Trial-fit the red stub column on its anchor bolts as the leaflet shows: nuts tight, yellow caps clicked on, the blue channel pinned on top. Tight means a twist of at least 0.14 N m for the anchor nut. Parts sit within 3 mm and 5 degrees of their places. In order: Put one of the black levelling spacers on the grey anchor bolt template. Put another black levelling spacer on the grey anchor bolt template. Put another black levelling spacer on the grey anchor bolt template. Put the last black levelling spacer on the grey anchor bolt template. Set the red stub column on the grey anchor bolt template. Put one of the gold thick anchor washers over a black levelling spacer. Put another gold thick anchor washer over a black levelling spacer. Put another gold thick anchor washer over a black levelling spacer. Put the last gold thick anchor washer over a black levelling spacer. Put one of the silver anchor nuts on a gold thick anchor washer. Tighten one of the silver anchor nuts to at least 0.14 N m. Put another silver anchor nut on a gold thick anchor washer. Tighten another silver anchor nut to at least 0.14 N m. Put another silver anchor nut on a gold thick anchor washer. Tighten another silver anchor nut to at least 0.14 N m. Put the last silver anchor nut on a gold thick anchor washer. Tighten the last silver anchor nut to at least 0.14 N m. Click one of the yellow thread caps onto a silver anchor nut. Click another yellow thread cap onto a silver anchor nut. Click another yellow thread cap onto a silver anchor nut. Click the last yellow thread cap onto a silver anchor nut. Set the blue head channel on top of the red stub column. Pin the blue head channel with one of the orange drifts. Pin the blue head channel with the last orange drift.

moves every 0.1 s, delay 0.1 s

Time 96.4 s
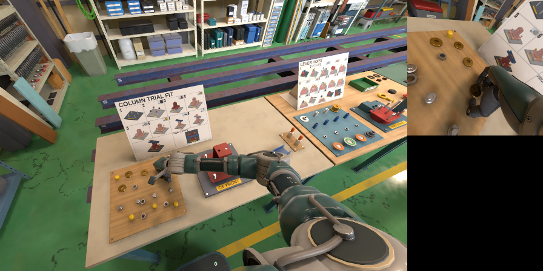C549 R449672335490599490429500570023t516521607i516574608m506544574r490540566l478539560e553608309 E480549

R500502498i500495500
Ri500495500
Rt501502500i499500500
Rt500501499i500499499m500500499
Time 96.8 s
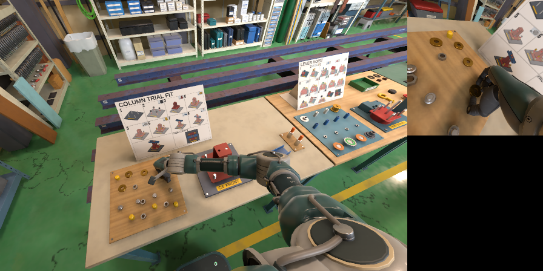C549 R449672335490599490429500571019t517522606i517569608m506544574r490540566l478539560e553608309 E480549

Rt500503499i501497499m500500497r500500497l501501498
Rt500503499i501496498
Rt500504500i501495499m500500497r500500497l501500497
Rm500500497r500500497l501500497
Rm500500497r500500497
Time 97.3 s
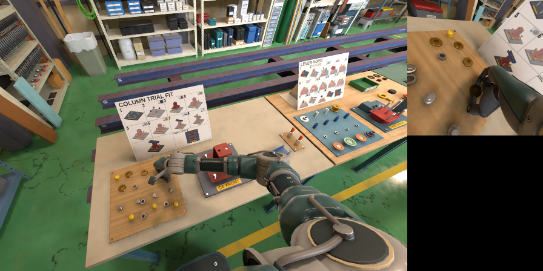C549 R449672335490599490429500571017t517524606i517568607m506544571r490540563l479539557e553608309 E480549

Rm500500497r500500497l500500498
Rm500500497r500500497l500500498
R500498498
R500491498t500503499i500495498m500500497r500501497l500501498
